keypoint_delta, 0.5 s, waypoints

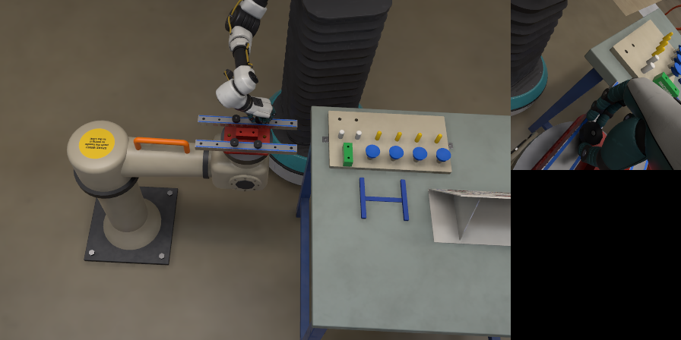R 51 1611 1069, 0 100 -1, 97 0 25, 28, tips 16 25 125, 23 68 125, 6 69 125, -10 40 65, -22 39 59. Base. Camera 2524, 2 88 47, 100 -2 0

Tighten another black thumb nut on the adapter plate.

R499500500520500521477501483t501522493i499490497m500489496r500501496l501501496 B500500500
